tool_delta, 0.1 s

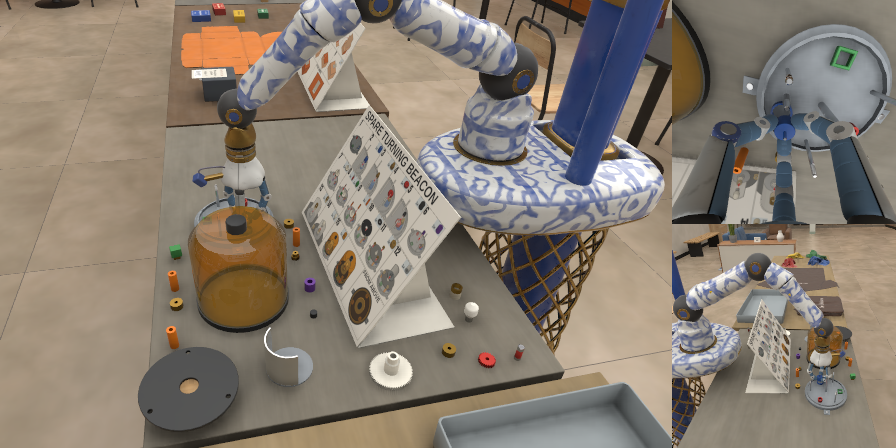R -171 668 907, 0 100 0, 6 0 100, 18, tips 0 -16 146, 16 9 146, -15 9 146. Base. Camera 722, 2 60 80, 100 -4 0

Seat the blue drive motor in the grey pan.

R500499500500500500485t500509496i488493494m511495495 B500500500
